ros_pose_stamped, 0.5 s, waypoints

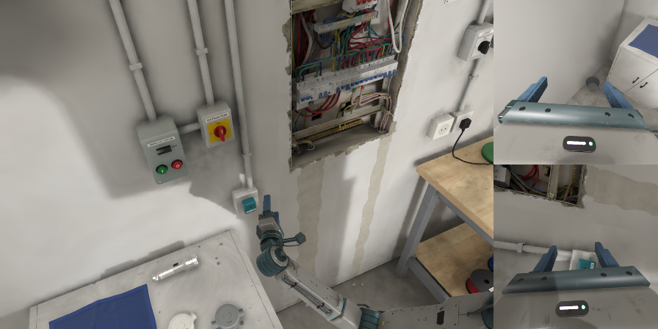R 696 -455 211, 34 -94 -6, -29 -4 -96, 74. L 504 707 521, 76 12 -64, -6 -97 -25, 110. Camera 414 234 1103, 33 -65 -68, -92 -38 -9
right_pose: {position: {x: 0.6962, y: -0.4552, z: 0.2108}, orientation: {x: -0.231, y: 0.692, z: -0.683, w: 0.022}}
right_gripper: {position: 0.0740}
left_pose: {position: {x: 0.5038, y: 0.7068, z: 0.5211}, orientation: {x: -0.902, y: 0.081, z: -0.411, w: 0.101}}
left_gripper: {position: 0.1100}

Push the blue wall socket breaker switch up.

right_pose: {position: {x: 0.5863, y: -0.5643, z: 0.3422}, orientation: {x: -0.451, y: 0.599, z: -0.636, w: -0.183}}
